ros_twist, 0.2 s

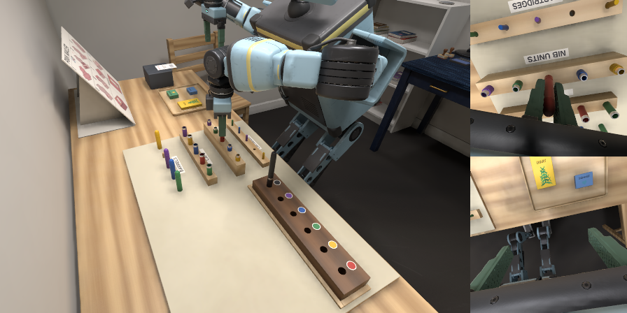R 339 -208 245, 0 0 -100, 0 -100 0, 110. L 472 136 93, 0 -1 -100, 41 91 -1, 14. Base. Camera 759 741 534, -38 -68 -63, -88 47 2

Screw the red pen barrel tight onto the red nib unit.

right_twist: {linear: {x: 0.000, y: 0.000, z: 0.000}, angular: {x: 0.00, y: 0.00, z: 0.00}}
right_gripper: {position: 0.110}
left_twist: {linear: {x: 0.000, y: 0.000, z: -0.003}, angular: {x: -0.03, y: -0.03, z: -2.27}}
left_gripper: {position: 0.000}
cmd_vel: {linear: {x: 0.000, y: 0.000}, angular: {z: 0.00}}
